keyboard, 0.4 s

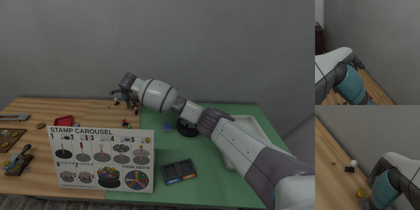R -208 605 644, 0 100 0, -36 0 93, 27, tips 21 25 153, 22 91 154, 9 54 93. L -590 119 233, 42 64 65, 86 -5 -51, 83, tips 21 14 152, 22 -126 154, 8 -54 93. Base. Head -13 45. Camera 677, 0 71 71, 100 0 0

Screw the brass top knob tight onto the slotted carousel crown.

R> f14
